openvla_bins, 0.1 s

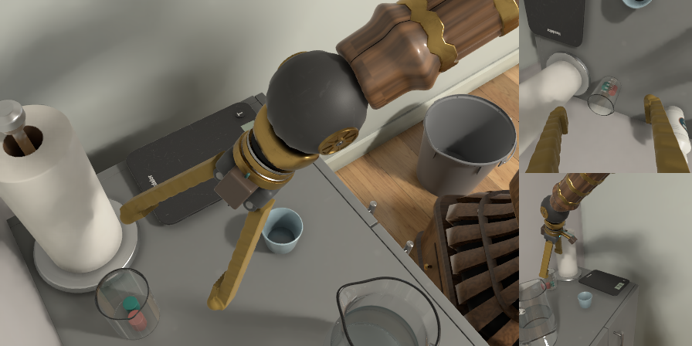R -110 108 704, -51 54 66, 72 70 -2, 140. Camera 844, -1 -55 -83

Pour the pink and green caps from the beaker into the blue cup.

123 132 130 121 139 136 255
